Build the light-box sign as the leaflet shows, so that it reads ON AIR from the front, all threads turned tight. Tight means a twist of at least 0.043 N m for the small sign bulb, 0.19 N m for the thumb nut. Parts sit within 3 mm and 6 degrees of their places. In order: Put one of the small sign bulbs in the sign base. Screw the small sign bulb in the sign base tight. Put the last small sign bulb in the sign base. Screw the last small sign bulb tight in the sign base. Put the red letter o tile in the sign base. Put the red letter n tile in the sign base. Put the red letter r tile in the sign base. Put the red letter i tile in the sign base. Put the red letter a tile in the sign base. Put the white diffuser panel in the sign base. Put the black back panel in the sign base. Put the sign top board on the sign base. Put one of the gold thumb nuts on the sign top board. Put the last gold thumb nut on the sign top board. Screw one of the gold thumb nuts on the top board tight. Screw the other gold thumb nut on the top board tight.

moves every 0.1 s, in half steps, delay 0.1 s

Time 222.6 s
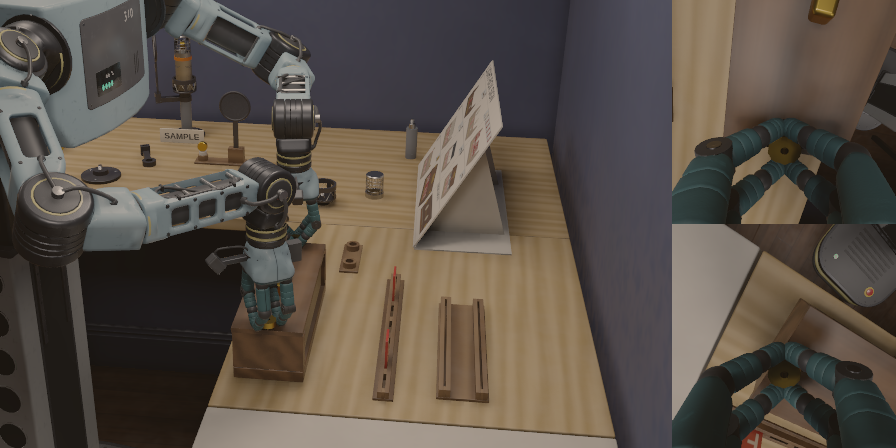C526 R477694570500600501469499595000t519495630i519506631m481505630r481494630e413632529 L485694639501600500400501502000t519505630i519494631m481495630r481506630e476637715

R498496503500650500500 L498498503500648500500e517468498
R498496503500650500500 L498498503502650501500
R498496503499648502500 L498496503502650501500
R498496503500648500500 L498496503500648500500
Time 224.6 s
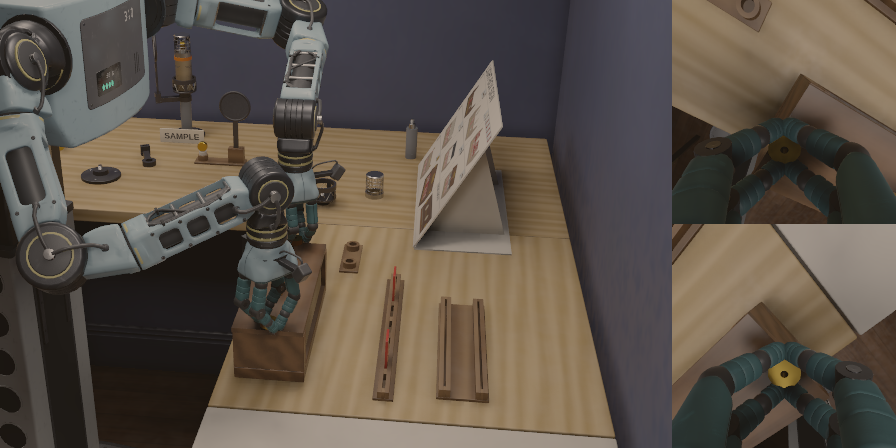C526 R477694570500600501422500438000t519495630i519506631m481506631r481495630e406657548 L485694639499600500533501406000t519505630i519494631m481495630r481506630e484617712

R497496501498440499500t500491501i500508501m500508501r500491501 L497498501500440500500t499509501i500493500m500491501r500507500e500500500
R497496501498392499500t500493501i500508501m500507501 L497498501501394498500i500493501r500507501
R497498501500370500500i500507501m500507501r500493501 L496498503501370498500t500506501i500494501m500493501r500506501
R497500501500362500500i500503500m500504500r500497500e510462457 L497500501500362500500i500497501m500497501r500503501
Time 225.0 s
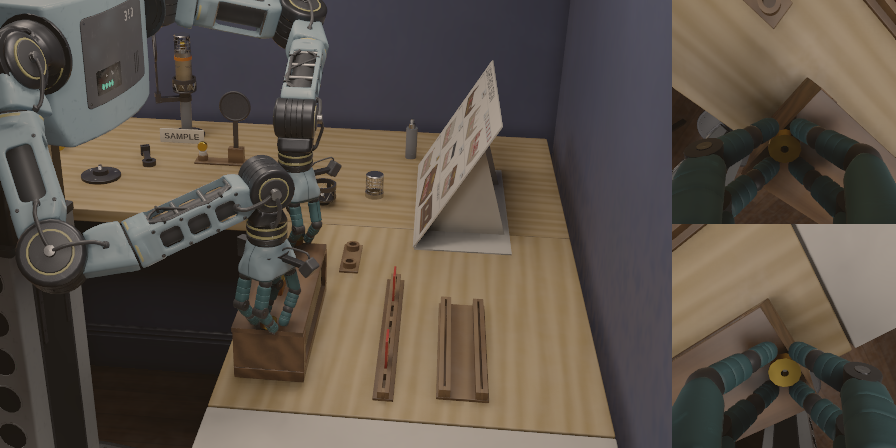C526 R477694570500600499448499415010t519487631i519513631m481513631r481487631e406655547 L485694639499600501563501422009t518513631i519487631m481488631r481513631e484617712

R497500501502360501500m500501500r500499500 L497500501500360500500t500501500i500499500m500499500r500501500
R497498501500360500500 L499500502500358500500
R497498501502360501500 L499498502500358500500t500499500
R497498501500360500500 L499498502500358500500
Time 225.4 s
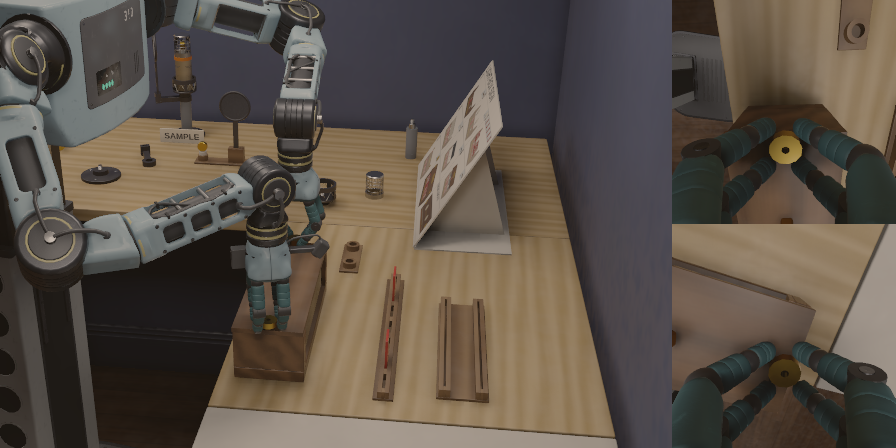C526 R477694570500600499528499404012t519486631i519514631m481515631r481485631e408649540 L485694639499600500600501495012t518515631i519486631m481486631r481514631e483620713

R498498499500360500500 L497500501500360500500e495516502
R498498499500358500500 L497500501500360500500
R497500501502358501500 L499498502500360500500
R499500502502360501500 L499498502500358500500
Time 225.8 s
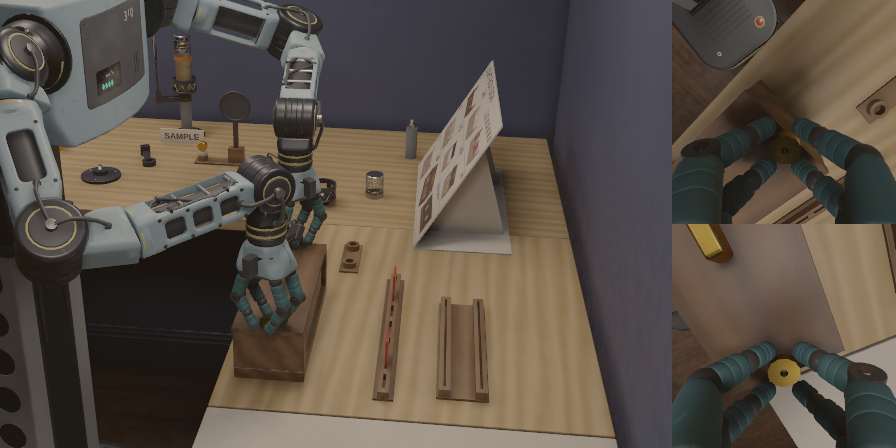C526 R477694570500600499591499458012t519486631i519514631m481515631r481485631e409644535 L485694639500600500570501571012t518514631i519486631m481486631r481514631e482624714

R499498502500360500500 L499500502500358500500
R499498502500360500500t500505500i500495500m500494500r500505500 L497500501500358500500t500495500i500505500m500505500r500495500
R497498501500358500500 L497500501500360500500e491520500
R497498501500384500500t500505500i500495500m500494500r500505500 L497498501501384498500t500494500r500495500
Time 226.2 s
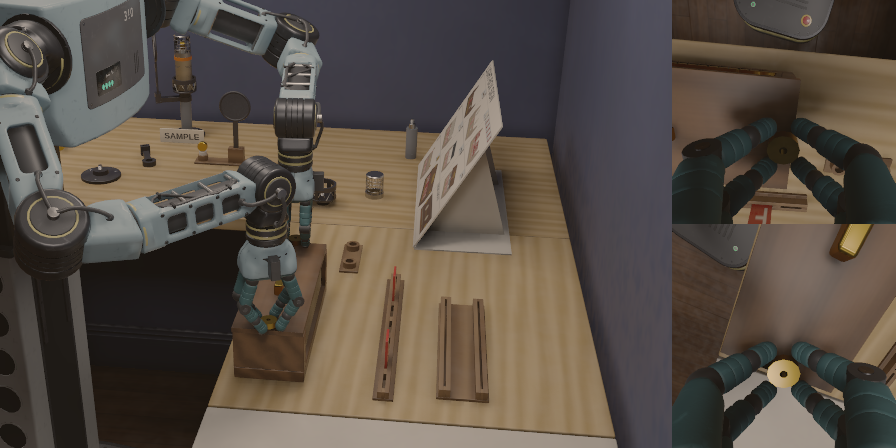C526 R477694570500600500592500539008t519488631i519513631m481512631r481487631e410640533 L485694639500600500493500600008t518512631i519488631m481488631r481512631e480628715

R498498499500430500500t500505500i500495500m500494500r500505500 L497498501500430500500t500494500i500505500m500505500r500495500
R497498501500470500500t500505500i500495500m500494500r500505500 L497500501500470500500t500495500i500505500m500501500r500495500
Ri500495500r500500499 Li500505500m500499500r500495500
Rt500505498i500492497m500491496r500508497 Lt500497498i500504498m500506498r500495498
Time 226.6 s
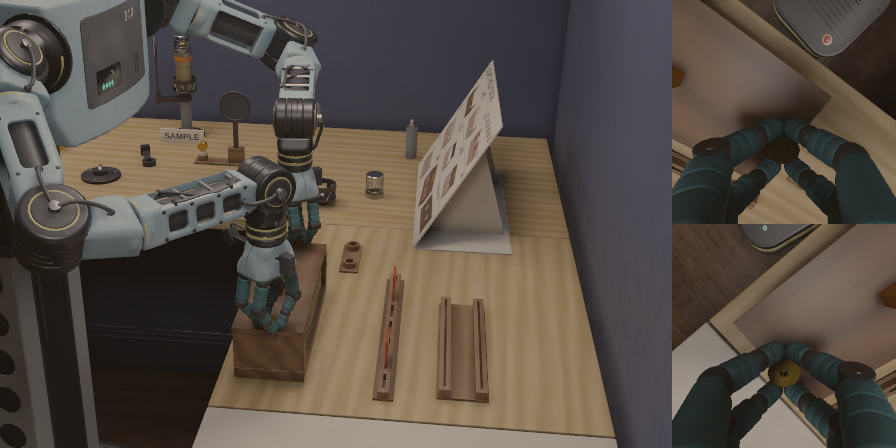C526 R477694570500600500568500573000t519493632i519508632m481507632r481491632e411637531 L485694639500600500454500589000t519506632i519492631m481490632r481508631e479630715

R499500502t500510495i500485493m500484492r500516493 Lt500492495i500511494m500514494r500489494
Rt500514493i500480489m500479488r500521490 Lt500488493i500518490m500520490r500483490
Rt500512494i500483491m500482491r500517492 L497498501i500517492m500518492r500484492
Ri500482490m500485491r500515492 L496498503498508499500t500487494i500519490m500519490r500482490
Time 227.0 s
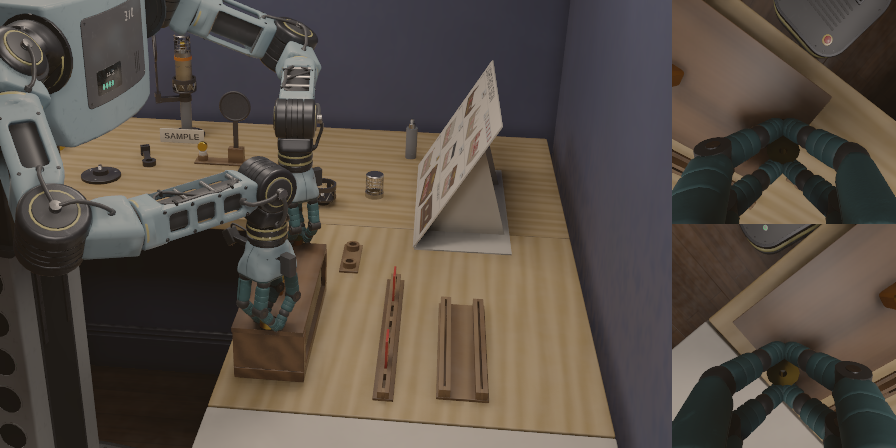C526 R477694570500600500568500573000t519495631i519506631m481503630r481496630e411637531 L485694639500600500454500589000t519503629i519496630m481493630r481505630e479630715

L499498502498548499500t500490496i500515492m500517492r500484492
L499498502500592500500t500490495i500517490m500518490r500483490
Ri500483491 L499498502500626500500t499493497i500512494m500512494r500488494
Rt499512494i500482490m500484491r500516492 L497498501500640500500
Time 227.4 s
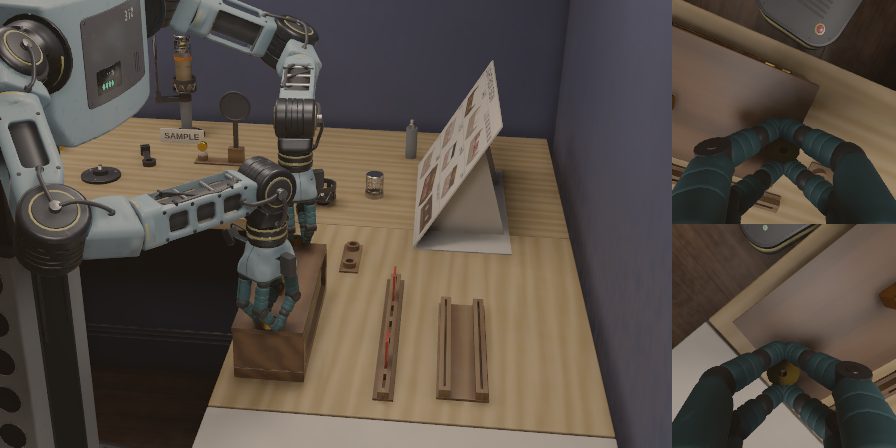C526 R477694570500600500568500573000t519495631i519506631m481503630r481496630e411637531 L485694639500600500485500599000t519501629i519493631m481495630r481506630e479629715

L496498503500644500500e513472493
L496498503500644500500t499493496i500517492m500511494r500486493
Rr500516491 L497498501500644500500t499493497i500518491m500512494r500484492
L497498501500636500500t500492495i500519489m500514492r500483490
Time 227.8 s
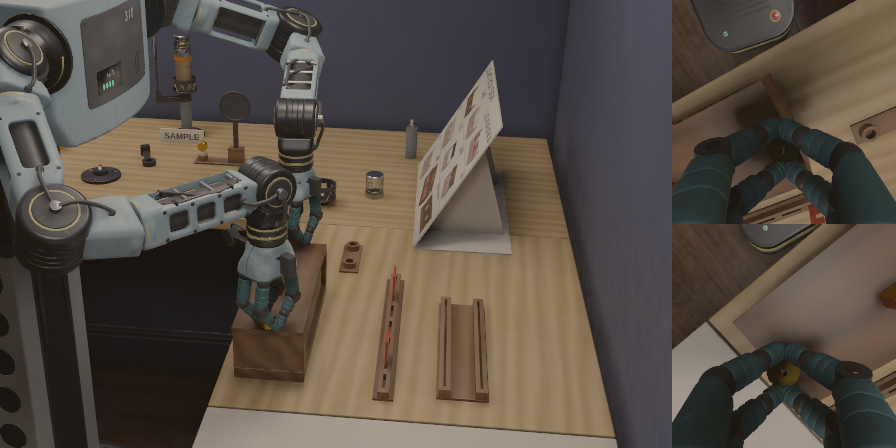C526 R477694570500600500568500573000t519495631i519506631m481503630r481496630e411637531 L485694639499600500565501576000t519500629i519493631m481498629r481505630e481625714

L497498501500596500500t499494497i500517491m500511494r500485492
R497498501t500509496i500486493m500488494r500511494 L499498502500550500500t499496498i500514493m500509496r500487493
Lt499495498i500517491m500510495r500484492
Lt499494497i500520490m500512494r500481491
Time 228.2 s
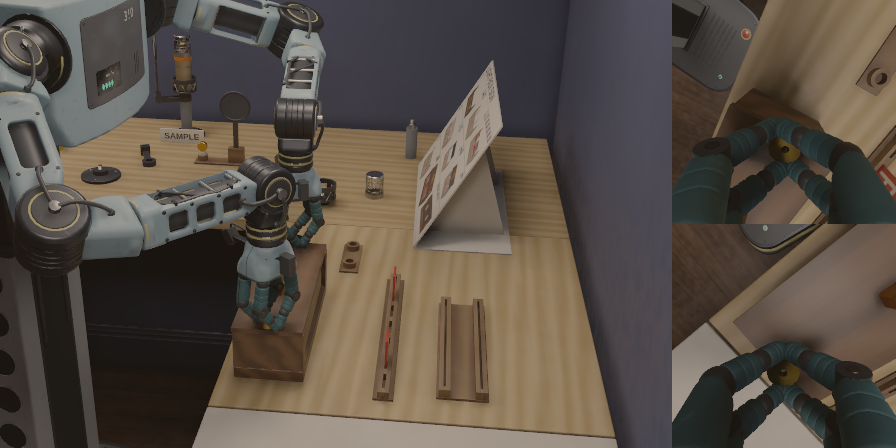C526 R477694570500600500568500573000t519495631i519506631m481503630r481496630e411637531 L485694639499600500594501534000t520500628i519491632m481498629r481508631e482623714

Lt499492496i500522488m500514492r500479489
hold
R499498502500526500500
R499498502500570500500
R499498502500612500500e498514508
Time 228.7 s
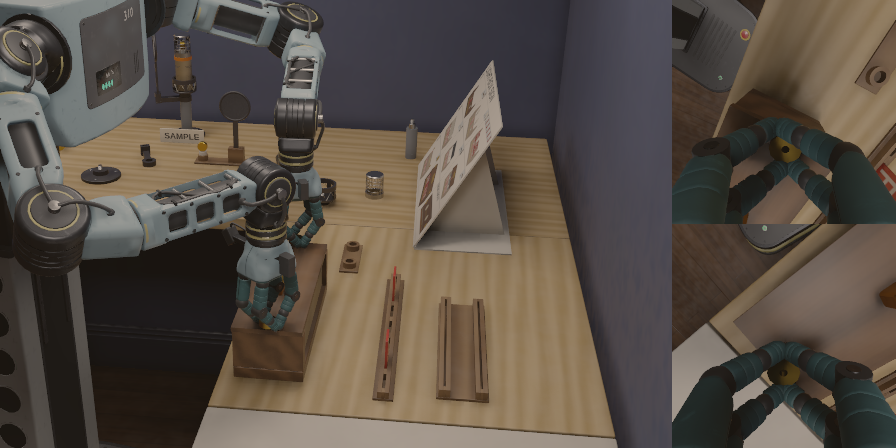C526 R477694570500600500571500571000t519495631i519506631m481503631r481496630e411638531 L485694639499600500594501533000t520500629i519490632m481497629r481508632e482622714

R497498501500634500500
R497498501500642500500
R499498502500644500500
R497498501500644500500t499510495m500484492r500512494
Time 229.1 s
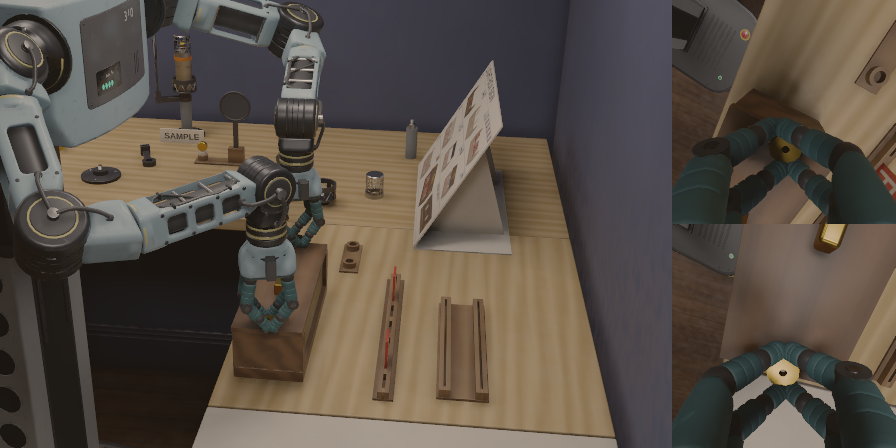C526 R477694570500600500600500507000t519495631i519506631m481505632r481496630e410641533 L485694639499600500594501533000t520500629i519490632m481498629r481508632e482623714

R497498501500644500500m500484492r500511495
R497498501500618500500
R497500505500572500500t499510495i500487493m500481490r500513493
Rt499512494i500485492m500479489r500514492 Lt499496498i500517492m500509495r500485492
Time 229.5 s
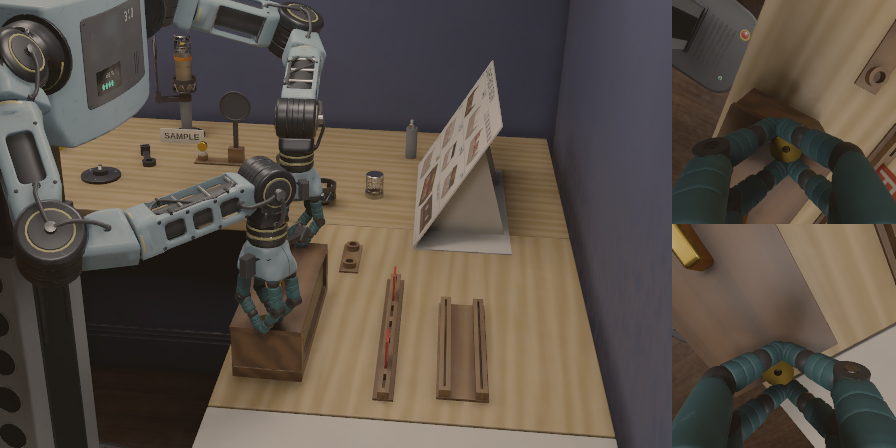C526 R477693570500600500573500431000t520495631i519504630m481507632r481497630e409645536 L485694639499600500594501533000t520500629i519490632m481498629r481508632e482623714

R499500506500510500500t499513493i500483490m500477487r500516491 Lt499495498i500518491m500510495r500484492
Lt499494497i500520490m500512494r500482491
Ri500482490 Li500518492m500510495r500484492
R498498503500506500500 Lt499492496i500521489m500513493r500481490
